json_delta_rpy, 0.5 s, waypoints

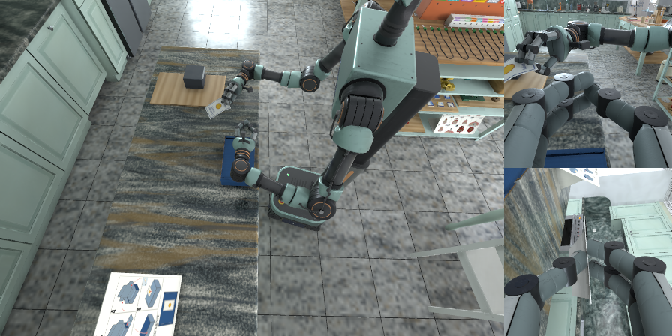R 569 33 1099, 17 98 -4, 4 3 100, 0, tips 0 -8 145, 12 5 146, -12 5 146. L 428 151 1130, 19 -98 -10, -98 -19 -2, 0, tips 0 5 145, 12 -3 146, -12 -3 146. Base. Camera 259 728 1910, 10 -44 -89, -96 -29 3

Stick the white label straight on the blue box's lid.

{"right": {"position": {"x": -1.1, "y": 2.2, "z": 0.5}, "rotation": {"roll": -0.1, "pitch": 0.0, "yaw": 0.0}, "thumb": {"thumb_x": 0.0, "thumb_y": 12.7, "thumb_z": -6.8}, "index": {"index_x": 0.0, "index_y": -11.3, "index_z": -5.4}, "middle": {"middle_x": 0.0, "middle_y": -10.0, "middle_z": -5.0}}, "left": {"position": {"x": -1.1, "y": 2.3, "z": 0.1}, "rotation": {"roll": -0.1, "pitch": 0.0, "yaw": 0.0}, "thumb": {"thumb_x": 0.0, "thumb_y": -0.5, "thumb_z": -0.6}, "index": {"index_x": 0.0, "index_y": 0.5, "index_z": -0.2}, "middle": {"middle_x": 0.0, "middle_y": 0.7, "middle_z": -0.3}}, "base": {"forward": -48.4, "left": 150.8, "turn_left": -9.0}}
